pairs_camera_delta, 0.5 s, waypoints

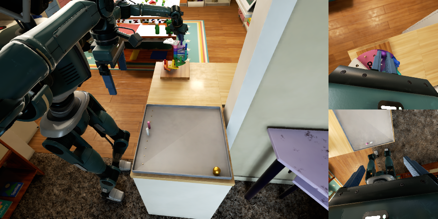R -142 -97 549, 4 68 74, -10 74 -67, 110. L 117 -487 1227, 25 40 88, 81 40 -42, 12. Base. Camera 801, -4 -68 -74

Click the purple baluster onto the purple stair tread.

R: position x=+0 y=+0 z=+0 rotation rx=+0.0 ry=-0.1 rz=+0.1 | L: position x=+0 y=+1 z=+1 rotation rx=+0.0 ry=+0.1 rz=+0.2 grip=+15 | base forward=+0 left=+0 turn_left=+0.0
